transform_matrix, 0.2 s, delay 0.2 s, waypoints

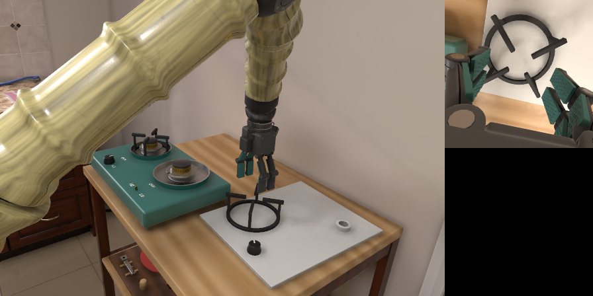R 775 -259 130, -1 -1 -100, -36 -93 1, 83. Camera 19 -689 602, 74 53 -40, 60 -80 3
matrix: 0.934 -0.357 -0.007 0.775 -0.358 -0.934 -0.007 -0.259 -0.004 0.009 -1.000 0.130; gripper: 0.083

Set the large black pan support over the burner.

matrix: 0.937 -0.349 -0.007 0.775 -0.349 -0.937 -0.008 -0.261 -0.004 0.010 -1.000 0.129
